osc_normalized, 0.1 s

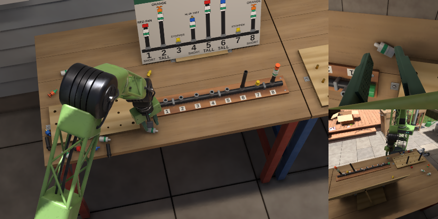R 820 16 54, 0 -18 -98, -85 52 -9, 37. Base. Camera 64 -457 1736, 44 24 -87, 46 -89 -1

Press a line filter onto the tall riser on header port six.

[0.006, 0.003, -0.006, -0.036, 0.026, 0.162, 0.28, 0.000, 0.000, 0.000]
